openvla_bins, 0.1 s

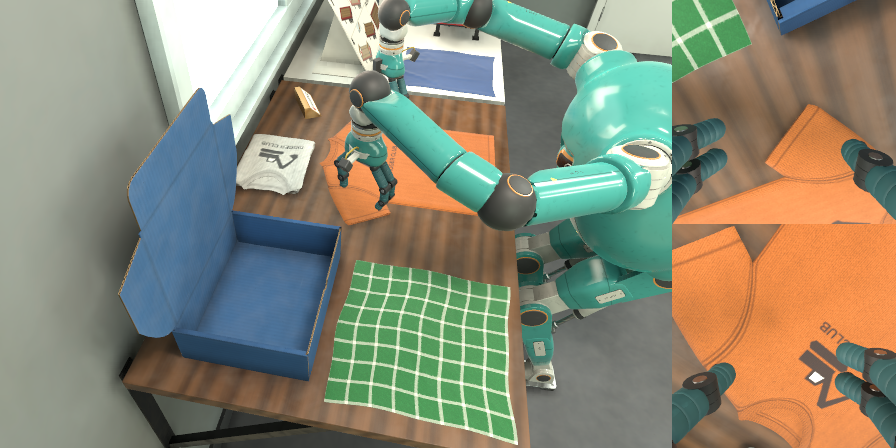R 131 -315 1296, 0 70 72, 52 62 -59, 70, tips 0 -43 146, 12 44 147, -12 44 147. L 56 -69 1040, -1 69 72, -79 -45 42, 80, tips 0 49 146, 12 -48 146, -12 -48 146. Base. Camera 825, 1 -69 -72

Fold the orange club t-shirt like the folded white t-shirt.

124 127 131 128 124 124 156 128 128 128 128 128 128 128 128 128 125 124 134 128 121 120 150 128 124 127 128 131 128 128 130 128 128 128 128
